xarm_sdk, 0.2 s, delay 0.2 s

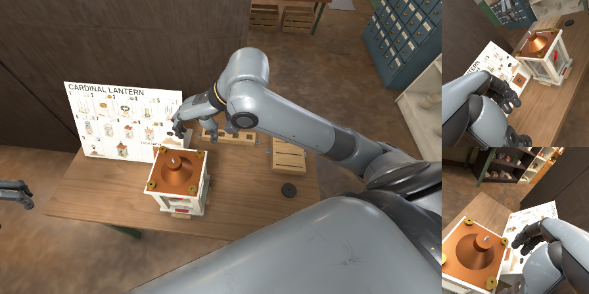R 423 -92 1168, 0 1 -100, 62 78 1, 68, tips 17 4 124, 27 89 124, 6 89 125, -13 40 67. L 385 329 1168, -1 0 -100, -50 87 1, 45, tips 17 -16 123, 26 -77 125, 6 -77 125, -13 -40 66. Base. Head -23 57. Camera 114 -27 1594, 50 -21 -84, -39 -92 0
right.set_servo_cartesian([422.5, -92.2, 1167.7, 179.5, -0.5, 141.7])
right.set_gripper_position(602)
right.move_thumb(16.6, 4.4, 123.5)
right.move_index(27.4, 88.8, 124.3)
right.move_middle(5.6, 89.0, 124.6)
right.move_ring(-13.1, 40.5, 66.9)
left.set_servo_cartesian([384.8, 329.1, 1167.6, 179.6, -0.1, -150.1])
left.set_gripper_position(394)
left.move_thumb(16.9, -16.2, 123.4)
left.move_index(26.3, -77.2, 124.8)
left.move_middle(5.6, -77.2, 124.8)
left.move_ring(-13.1, -40.3, 66.4)
base.move(0.0, 0.0, 0.0)
head.move(-23.0, 57.3)

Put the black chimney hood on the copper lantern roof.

right.set_servo_cartesian([404.4, -186.5, 1139.5, 179.8, -0.4, 145.1])
right.set_gripper_position(603)
right.move_thumb(16.7, 4.9, 123.4)
right.move_index(27.9, 88.9, 124.3)
right.move_middle(5.6, 89.2, 124.6)
right.move_ring(-13.2, 40.5, 67.0)
left.set_servo_cartesian([385.2, 329.0, 1167.7, 179.6, -0.1, -150.1])
left.move_thumb(16.8, -16.3, 123.4)
left.move_index(26.8, -77.0, 124.8)
left.move_middle(5.6, -77.1, 124.8)
left.move_ring(-13.3, -40.2, 66.2)
base.move(-0.1, 0.0, 0.0)
